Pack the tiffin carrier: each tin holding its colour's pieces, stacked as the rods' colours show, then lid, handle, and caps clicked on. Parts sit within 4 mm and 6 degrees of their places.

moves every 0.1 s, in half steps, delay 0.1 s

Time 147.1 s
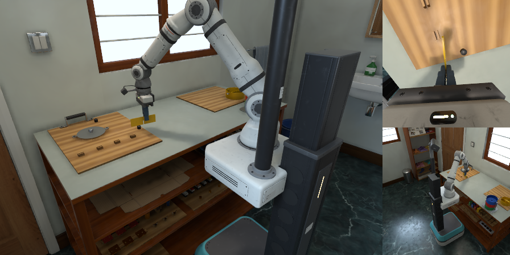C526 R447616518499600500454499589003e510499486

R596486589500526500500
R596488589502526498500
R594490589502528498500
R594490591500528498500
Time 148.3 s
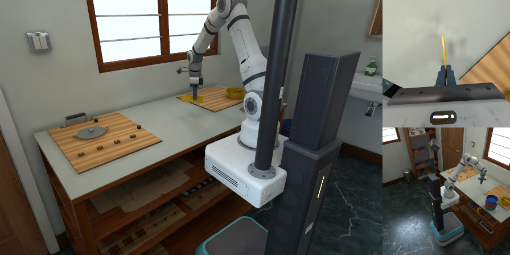C526 R507611576499600501513499599003e540494509

R594494591500528500500
R594496591502528500500
R594496591502528498500
R594496591500528498500
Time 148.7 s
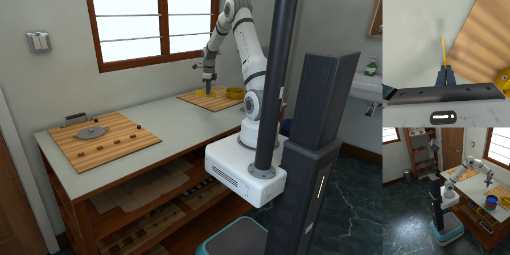C526 R529609598500600501536499593003e550500522

R594498591500528500500
R594498591502526500500
R594500591502526498500
R596500591500528498500
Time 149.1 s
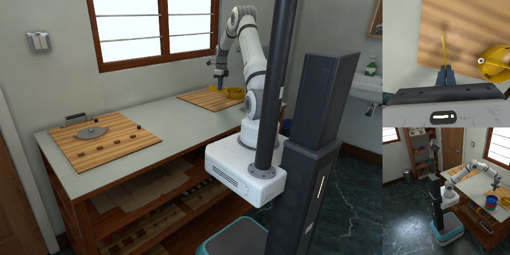C526 R549609617500600501553499585003e559510534

R596502591500528500500
R594504589502528500500
R588506585502526500500
R579510576502522498500
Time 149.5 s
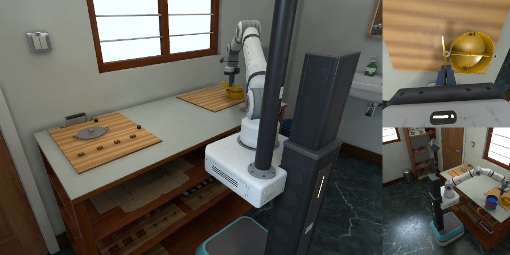C526 R567609634500600501568499573003e566521543

R558514558502516498500
R537514537502512500500
R517508517
hold
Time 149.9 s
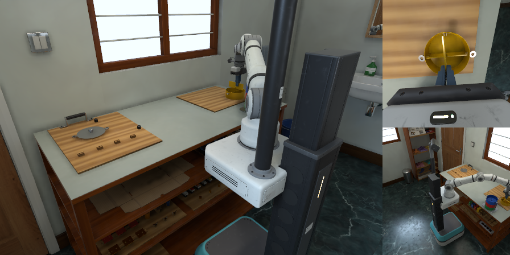C526 R578612645500600501576499565003e572538552

R500498500
hold
R500502500
R500514500
R500526498
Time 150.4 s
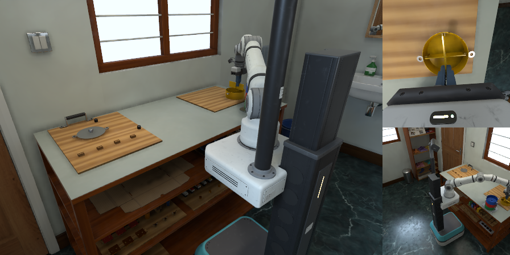C526 R578613645500600502576499565003e573539553

R500528498
R500520500
hold
hold
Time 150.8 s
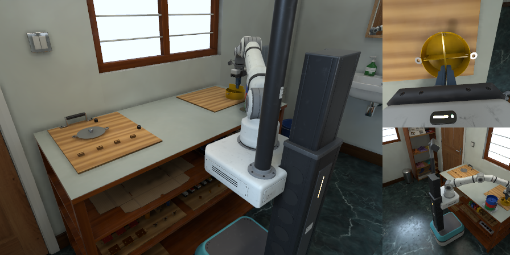C526 R578616645501600502576498565003e573540553

R502508498
hold
hold
R504504498
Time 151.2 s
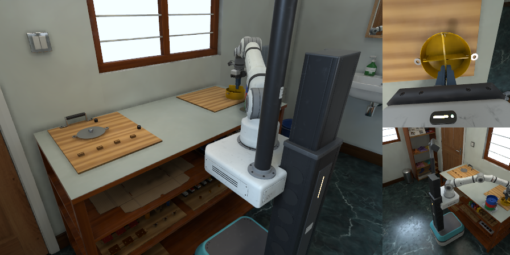C526 R578617645501600502576498565003e573540553

R506502498
R504500500
R500500502
hold
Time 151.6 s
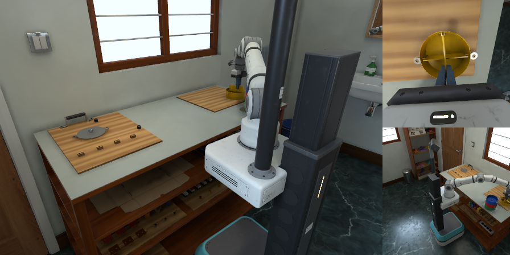C526 R579617645500600502576499565003e573540553

R496500502
R496500500500500500500
R498500498
R500500496
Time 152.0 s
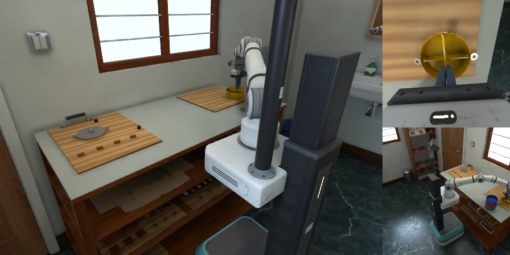C526 R578617645501600501576499565003e573541553

R502500496
hold
R504500500
R502502500
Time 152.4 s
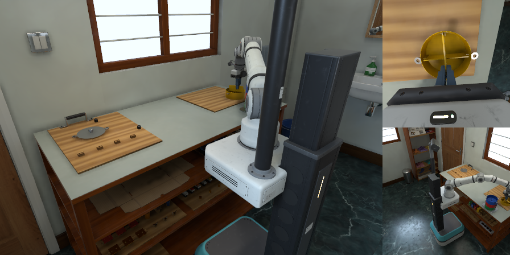C526 R578617645501600501576499565003e573540553

R500504502
hold
R500506502
hold
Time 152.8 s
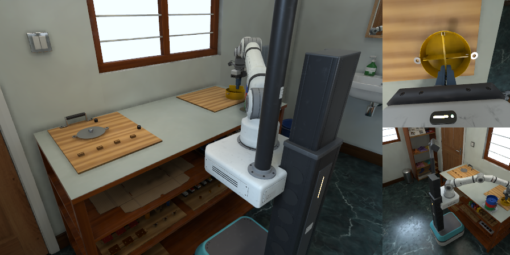C526 R579617645501600501576499565003e573541553

hold
R500498502
R500494502
R500492500
hold
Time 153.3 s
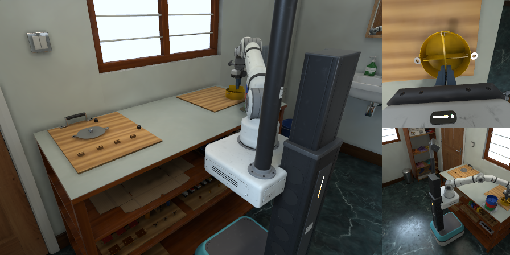C526 R579617645501600501576499565003e573541553

R498500500
R498504500
R500504500
R500504500
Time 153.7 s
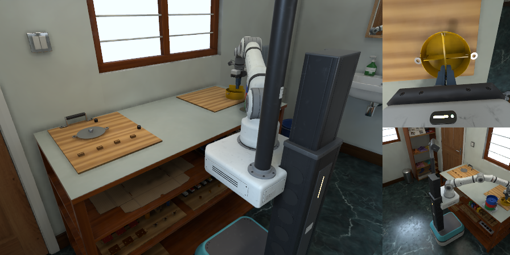C526 R578617645501600501576499565003e573540553

R500506500
R500506500
hold
hold
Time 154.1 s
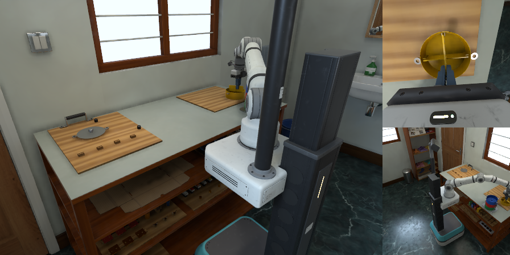C526 R578617645501600501576498565003e573541553

R502504500
R504502500
R502502502
hold
R498502502
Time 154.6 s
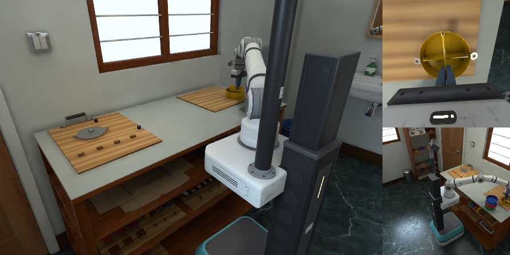C526 R579617645501600501576499565003e573541553

hold
R496500500
R498500498
hold
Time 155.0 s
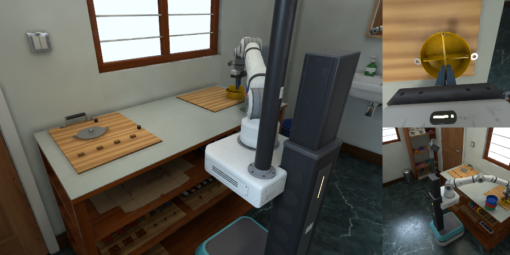C526 R578617645501600501576499565003e573541553

R502500496
hold
R504502498
R502502502
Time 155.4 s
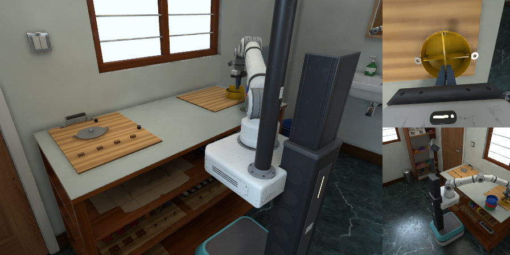C526 R578617645501600501576499565003e573540553

R500504502
R500506502
hold
R500506502
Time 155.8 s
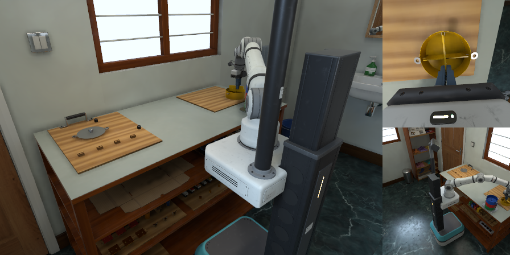C526 R579617645501600501576499565003e573541553

hold
hold
R500498502
R500492502
hold
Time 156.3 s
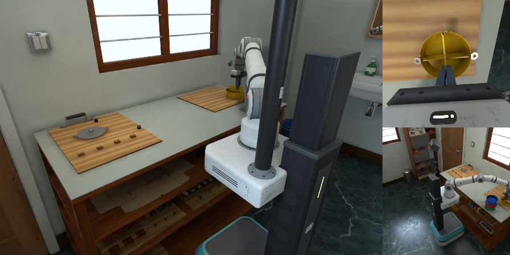C526 R579617645501600501576499565003e573541553

R498494500
R498500500500498500500
R500502500
R500504500
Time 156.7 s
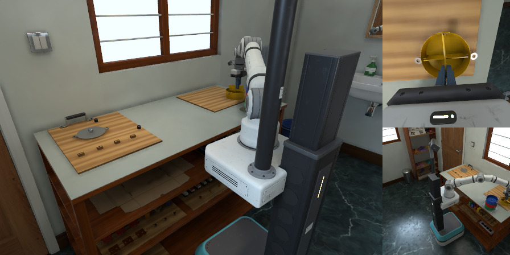C526 R578617645501600501575499566003e573540553

R500506500
R500506500
R500506500
hold
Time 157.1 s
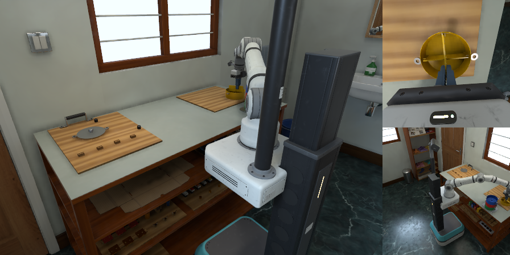C526 R578617645501600501575499566003e573541553

hold
R502504500
R504502500500502502500
R502500502
hold
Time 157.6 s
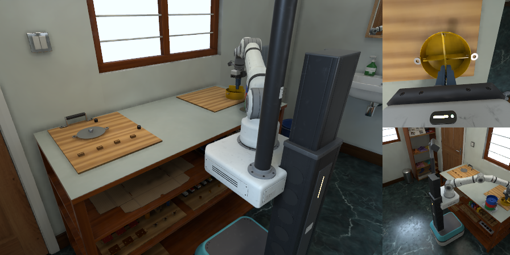C526 R578617645501600501576499565003e573541554

R498502502
R498502500
R498500498
hold
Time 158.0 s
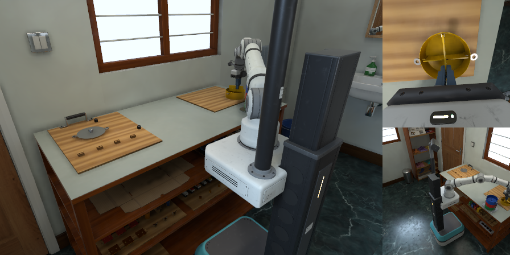C526 R578617645500600501576499565003e573542554

R498500496
R500500496
R502500498
R504502500
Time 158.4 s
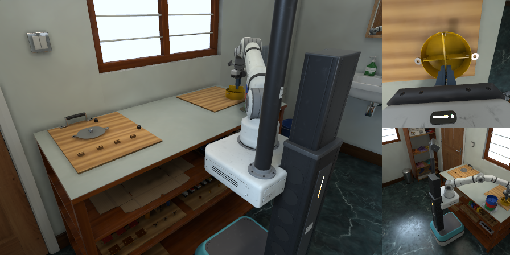C526 R578617645500600501576499565003e573541553

R502502502
R500504502
R500506502
R500506502
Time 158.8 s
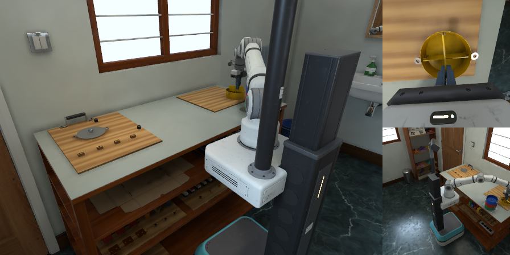C526 R578617645500600500576499565003e573541554

hold
hold
R500502502
R500498502504500502500
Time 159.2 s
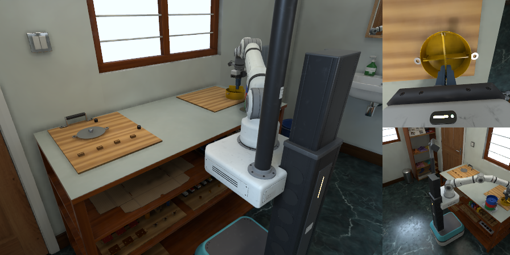C526 R578617645501600500576499565003e573542554

R500496502511498509500
R500498500517498513500
R502502498511500511500
R502506498504500504500
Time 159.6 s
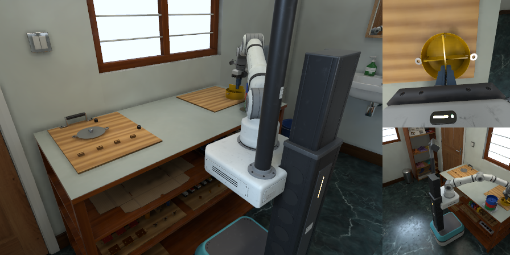C526 R578616645494599509575499566003e575535551

R500512500
R500512500
R500514500
R500516500
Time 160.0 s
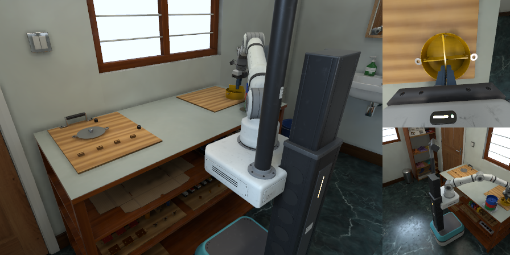C526 R578617645494599509575499566003e575535551

hold
hold
hold
R500496500
R500478498
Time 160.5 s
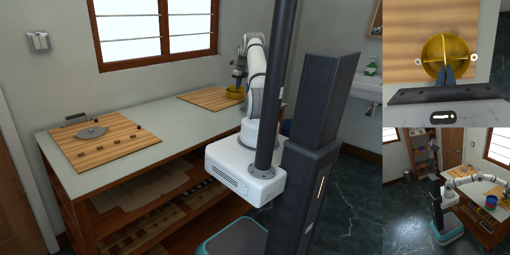C526 R578617645494599509575499566003e575535551

R494458496502500502500
R483450487
R460454471504500502500
R439460453506500504500
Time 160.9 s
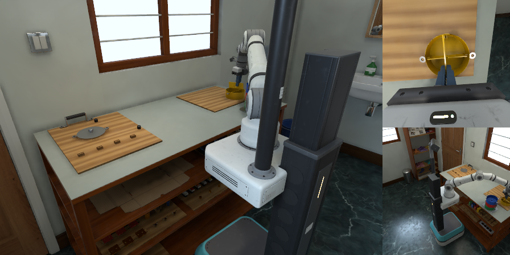C526 R576610643493599510575499566003e573527546

R424476440506500506500
R422500438506502506500
R430534447506502504500
R443558456504500504500
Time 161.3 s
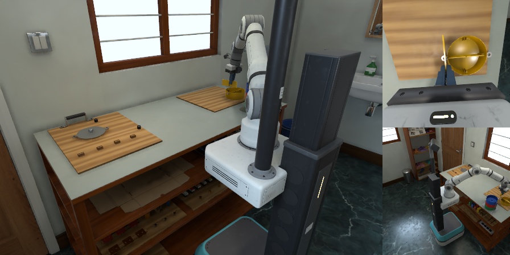C526 R562606633489598514576499565003e568515538

R464578471
R479584484502500502500
R491570491
R496546496
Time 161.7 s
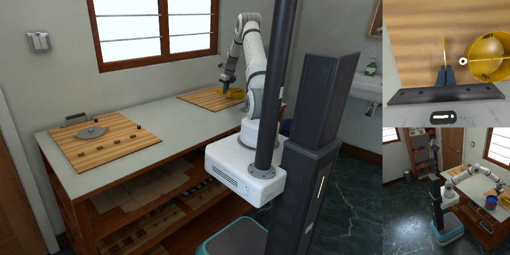C526 R554621626487598516576499565003e564514538

R500528498
R500518500
R500508500
R500506498498500500500
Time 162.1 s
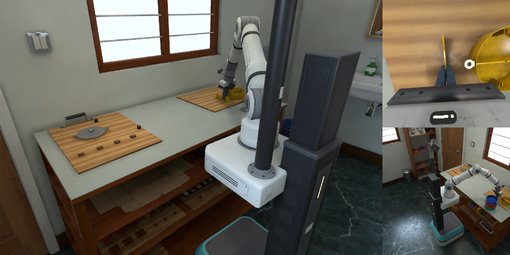C526 R553628626487598517576499565003e564517540

hold
hold
R500502500
R500502500498500500512
R500500500
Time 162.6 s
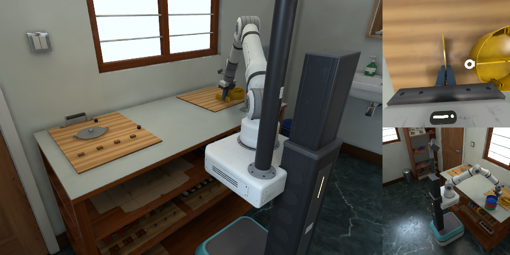C526 R553628626486598517576499565003e564517540

hold
hold
R500500498498500498500
R502500498491500491500
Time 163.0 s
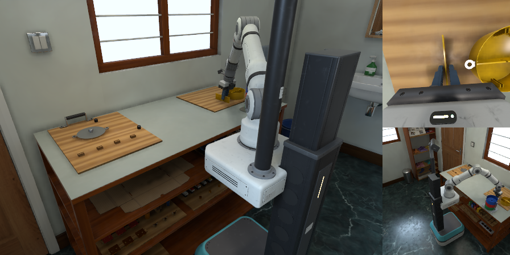C526 R553629626486598517576500565015e564518540

R504498496483500485500
R504498496479500482500
R504498496481500483500
R504500498487500489500
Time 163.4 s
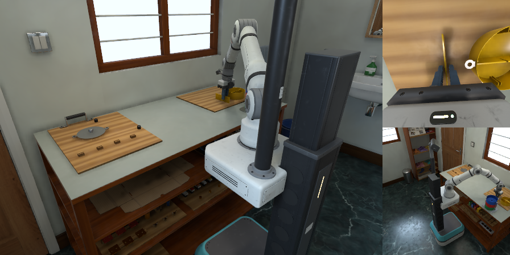C526 R554628625497600505576499565015e561522544

hold
hold
hold
hold
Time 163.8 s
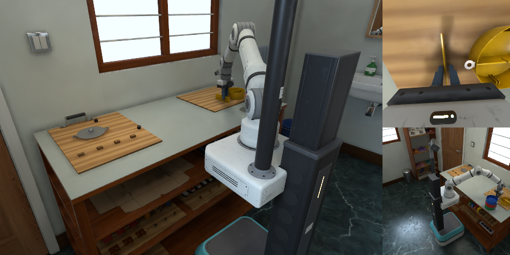C526 R554628625500600501576499565015e560523544

R500498500500500500486
hold
hold
hold
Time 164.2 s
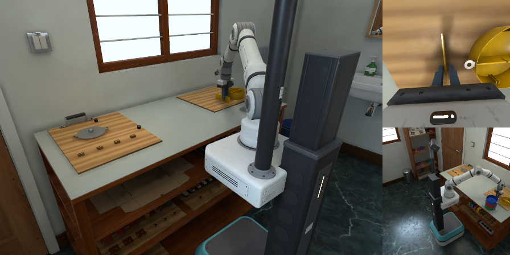C526 R554628625500600501576499565010e560523544

hold
R500500498
hold
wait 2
R500482500
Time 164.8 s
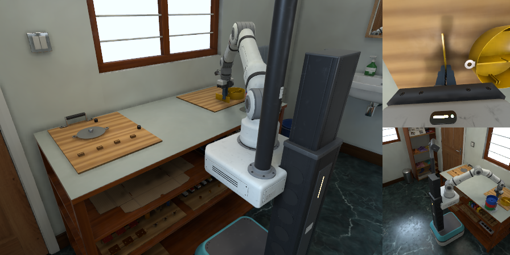C526 R554628625500600501576499565003e560523544

R502462502
R508436507
R517420513
R532418526
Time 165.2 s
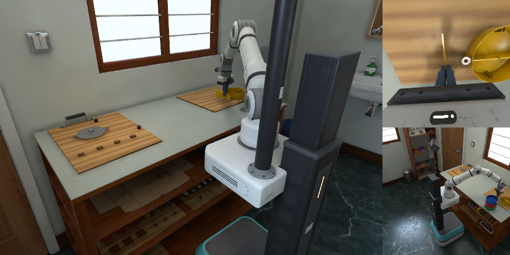C526 R555621625500600501576499565003e561520542

R545428539
R562456553
R572482559
R574510560
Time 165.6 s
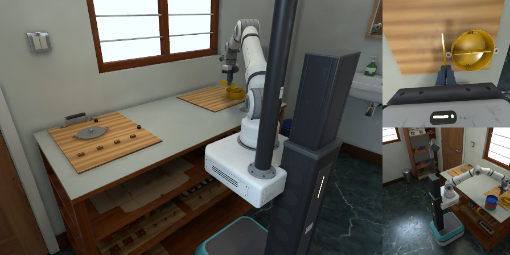C526 R566606634500600501576499565003e567525546

R564526555502498500500
R543534537
R526530522
R511516509
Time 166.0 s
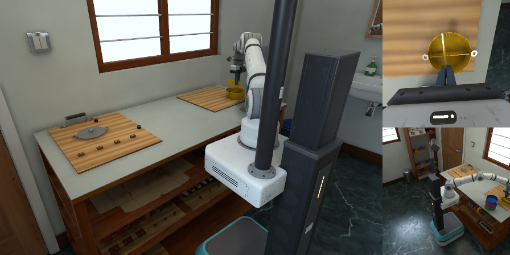C526 R577610644500600501575500566003e572537552

hold
hold
hold
R500516500
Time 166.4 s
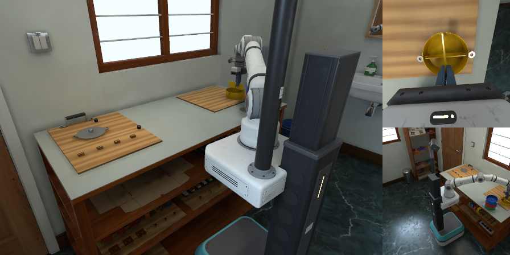C526 R578612645500600501575499566003e573539553

R500530498500502500500
R500530498
R500516500
R500508500
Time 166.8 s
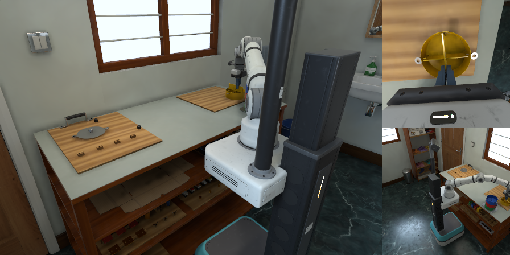C526 R578618645500600501576499565003e573541553

hold
hold
hold
R500506500
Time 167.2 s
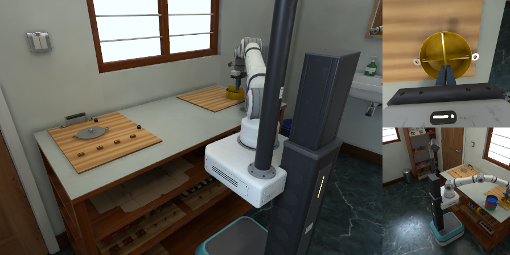C526 R578618645500600501576499565003e573541553

R500512500
R500510500
hold
hold
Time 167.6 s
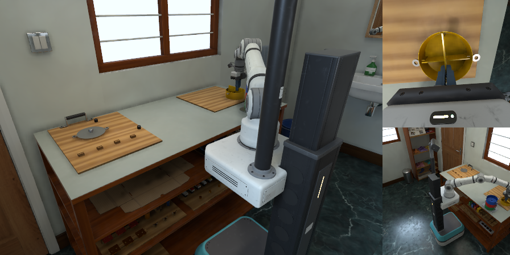C526 R578620645500600501576499565003e573542554

R500506498
R500514498500498500500
R500516500
R500512500
R500506500
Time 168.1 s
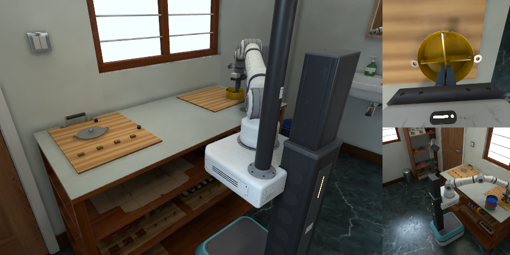C526 R578622645500600501575499566003e573542554

hold
hold
R500508500
R500518498
